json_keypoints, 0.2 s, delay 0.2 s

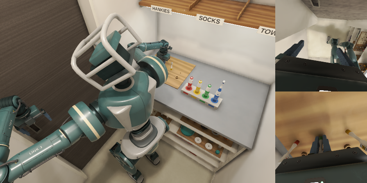R 296 -617 31, 1 0 -100, -99 -14 0, 12. L 311 402 251, 0 0 -100, 0 -100 0, 110. Base. Camera -375 241 943, 51 -40 -76, -69 -72 -9
{"right": {"points": [295.7, -616.2, 151.4, 312.4, -614.5, 31.5, 280.3, -619.0, 31.3]}, "left": {"points": [311.3, 402.0, 370.6, 311.6, 337.0, 250.6, 311.4, 467.0, 250.6]}, "base": [0.0, 0.0, 0.000]}

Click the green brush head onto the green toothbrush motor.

{"right": {"points": [275.8, -613.0, 208.3, 286.4, -612.2, 88.4, 266.3, -615.1, 88.3]}, "left": {"points": [311.2, 402.1, 370.7, 311.5, 337.1, 250.7, 311.3, 467.1, 250.7]}, "base": [-0.2, 0.1, 0.000]}
